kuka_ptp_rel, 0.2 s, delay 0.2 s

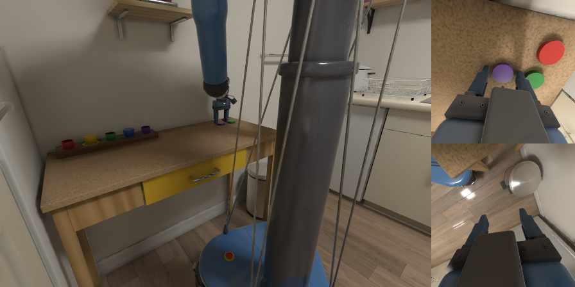R joints 22 -7 117 2 -104 -111, 382 -330 820, 10 0 -99, 99 -1 10, 70. L joints -25 22 73 -3 -92 42, 542 17 781, 8 2 -100, 30 -95 0, 60. Torso joints 672. Base. Camera -542 400 1078, 89 -29 -36, -31 -95 -2

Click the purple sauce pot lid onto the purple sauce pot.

L: PTP_REL {A1 -0.01, A2 -0.03, A3 -0.16, A4 0.00, A5 0.16, A6 0.03}
L: GRIP(54.2)
